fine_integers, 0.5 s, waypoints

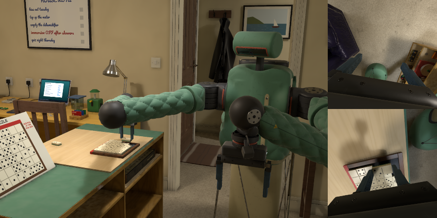R 80 -702 63, 0 0 -100, -3 100 0, 53. L 873 54 242, 0 0 -100, 0 -100 0, 110. Base. Camera 1747 165 652, -91 -35 -22, -36 93 1
8028,-70223,6334,-499,31409,18,5287,87334,5409,24172,-31389,-14,27,11000,0,0,0

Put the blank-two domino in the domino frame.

8011,-70276,5711,-566,31403,41,4499,87374,5411,24150,-31400,-12,10,11000,4,10,3
